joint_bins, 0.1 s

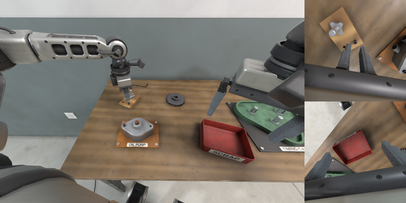R joints 120 40 -92 124 -61 92 -81, 308 -115 1017, 0 1 -100, 26 97 1, 110. L joints 107 56 -108 108 -83 83 -2, 426 253 890, 0 0 -100, -78 -62 0, 19. Torso joints 333. Base. Head 19 44. Camera 118 26 1210, 68 23 -70, 32 -95 0

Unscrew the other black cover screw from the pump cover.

128 128 128 128 128 128 128 255 132 129 127 132 130 129 108 44 128 128 128 128 128 128
